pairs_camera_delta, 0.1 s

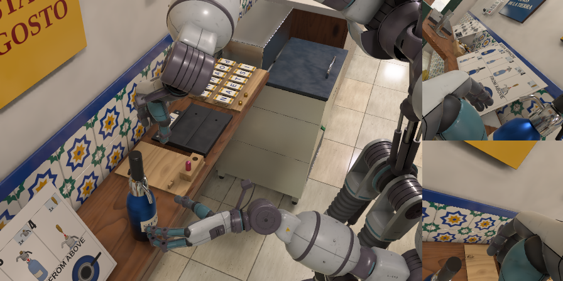R -129 -31 999, -3 73 69, -53 -59 61, 50, tips 21 22 153, 34 93 154, 9 93 155. L -116 197 1108, -85 -20 48, 51 -56 66, 104, tips 22 4 153, 30 -121 155, 6 -120 154. Base. Camera 1021, 3 -74 -67

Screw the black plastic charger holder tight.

done
